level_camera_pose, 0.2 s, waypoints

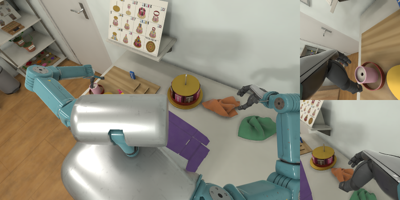R 335 696 432, -41 90 12, 27 0 96, 63, tips 15 8 124, 21 85 125, 4 86 125. L -505 857 763, -32 95 -7, 18 -1 -98, 76, tips 15 -1 124, 21 -92 125, 4 -92 125. Base. Camera 990, -10 83 56, 99 12 0
R584674358459590512527500596063t500500500i500500500m500500500 L374714441468595493518499402076t500500500i500500500m500500500 B500500500

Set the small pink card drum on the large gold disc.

L372718441468594494518500402076
